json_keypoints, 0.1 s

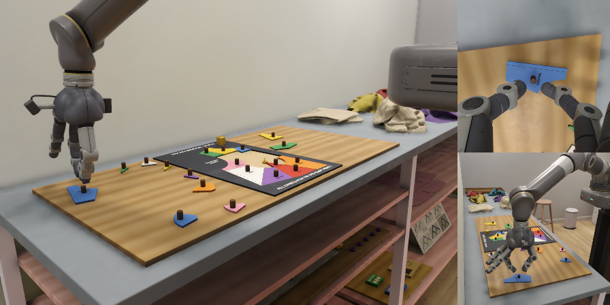R 676 447 69, 4 8 -100, 100 -3 3, 21, tips 0 -23 176, 30 122 159, 0 21 178, -30 125 157. Base. Camera -153 670 315, 77 -58 -26, -60 -80 -3
{"arm": {"points": [671.7, 436.6, 188.9, 655.5, 447.2, 68.6, 696.7, 445.8, 70.0], "thumb": [0.0, -23.4, 175.9], "index": [30.3, 122.0, 159.4], "middle": [0.0, 21.3, 178.4], "ring": [-30.3, 125.0, 156.6]}, "base": [0.0, 0.0, 0.000]}

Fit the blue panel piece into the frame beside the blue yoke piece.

{"arm": {"points": [672.0, 436.7, 188.2, 656.5, 447.7, 67.9, 698.1, 446.3, 69.6], "thumb": [0.0, -23.0, 175.8], "index": [30.3, 125.6, 155.8], "middle": [0.0, 21.4, 178.3], "ring": [-30.3, 125.2, 156.3]}}
